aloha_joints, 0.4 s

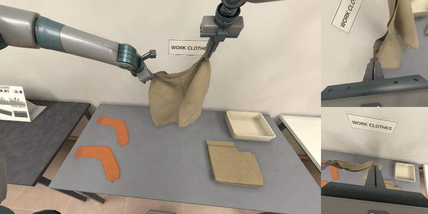R joints 129 27 -118 95 -83 66 -117, 728 -148 1423, 49 0 -87, 1 -100 0, 3. L joints 117 33 -124 111 55 -45 36, 740 116 1288, 68 -23 -70, -69 -52 -50, 4. Torso joints 931. Base. Head 6 45. Camera 139 8 1658, 70 7 -71, 10 -100 0
[2.047, 0.576, -2.164, 1.936, 0.967, -0.778, 0.623, 0.03, 2.258, 0.479, -2.058, 1.651, -1.440, 1.154, -2.044, 0.02, 0.931, 0.000, 0.000, 0.000, 0.099, 0.780]

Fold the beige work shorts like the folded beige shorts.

[2.143, 0.557, -2.197, 1.929, 1.102, -0.824, 0.463, 0.05, 2.252, 0.502, -2.093, 1.732, -1.551, 1.097, -2.270, 0.04, 0.930, 0.000, 0.000, 0.000, 0.099, 0.781]
